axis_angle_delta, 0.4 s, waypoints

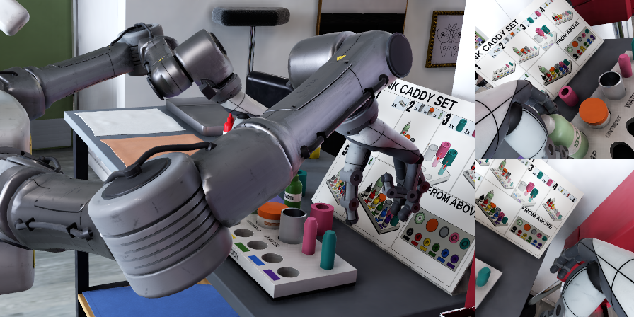R 528 -429 173, 0 0 -100, 100 -9 0, 62, tips 12 12 134, 26 90 135, 7 89 135, -11 43 71. L 541 -57 111, 0 0 -100, -94 34 0, 42, tips 14 -21 134, 26 -79 135, 7 -79 135, -11 -47 60. Base. Camera -56 -1136 525, 44 85 -31, 90 -44 6

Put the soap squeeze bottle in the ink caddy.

right position: 0.0 0.0 0.0; thumb: 0.0 0.1 0.0; index: 0.0 -0.1 0.0; middle: 0.0 0.0 0.0; ring: 0.0 0.0 0.0
left position: 0.0 0.0 -0.6; gripper: 2.8; thumb: 0.0 -2.6 -0.6; index: -0.2 1.4 -0.3; middle: -0.1 1.3 -0.4; ring: 0.0 0.1 0.0
